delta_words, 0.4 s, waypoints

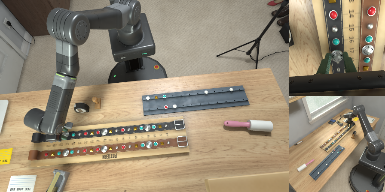R -437 866 218, 0 100 0, 9 0 -100, 30. Base. Camera 928, -5 90 43, 100 5 0

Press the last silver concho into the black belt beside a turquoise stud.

R down 16 tipaway 0 close 30 B500500500
